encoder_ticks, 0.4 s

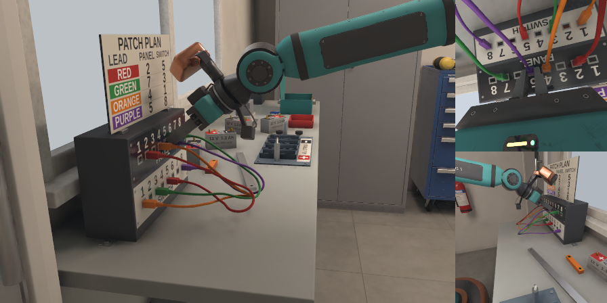R joints 2 -9 114 -8 24 10, 727 -34 152, 78 -8 -62, 11 99 0, 14. Camera 526 750 349, 11 -95 -27, -99 -11 -2
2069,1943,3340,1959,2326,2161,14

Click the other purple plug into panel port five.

2070,1956,3330,1961,2315,2159,0
